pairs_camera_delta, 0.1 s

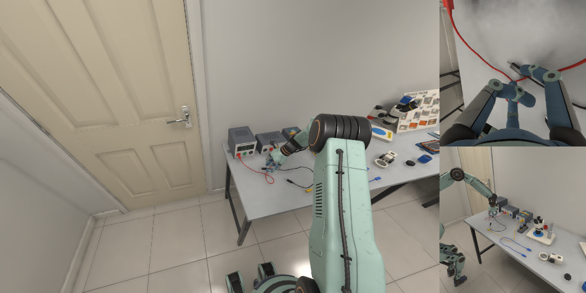R 279 116 876, -42 59 69, 89 41 19, 33, tips 0 28 102, 20 12 147, -20 12 146. Base. Camera 1498, 0 -71 -70

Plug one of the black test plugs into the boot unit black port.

position x=+0 y=+0 z=+0 grip=-4 thumb thumb_x=+0 thumb_y=+0 thumb_z=+0 index index_x=-4 index_y=-2 index_z=+1 middle middle_x=+4 middle_y=-2 middle_z=+1 | base forward=+0 left=+0 turn_left=+0.0
